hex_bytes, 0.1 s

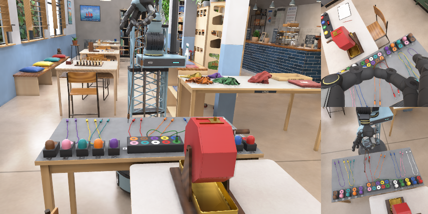R -99 -2 1352, -3 82 -57, -91 22 35, 0, tips 0 -12 158, 30 94 177, 0 7 161, -30 95 176. Base. Camera 614, 1 31 95, 100 -4 0

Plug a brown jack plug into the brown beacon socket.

800800800800800800FFF800800800800800800800800800800800800800800800
